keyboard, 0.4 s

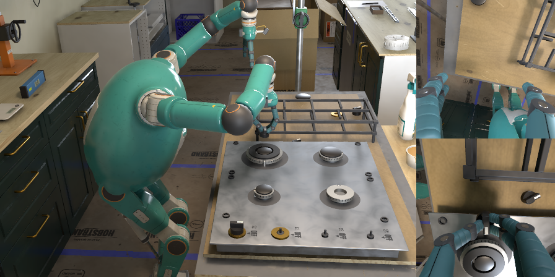R 165 758 1551, 0 100 1, 100 0 -2, 5, tips 0 -11 143, 12 12 146, -12 11 146. L 145 637 1989, 0 100 0, 6 0 -100, 126, tips 0 75 145, 12 -74 147, -12 -74 147. Base. Camera 868, -2 45 89, 100 5 0

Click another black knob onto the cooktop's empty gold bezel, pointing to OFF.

R> d2 r18 s97 q15 x5
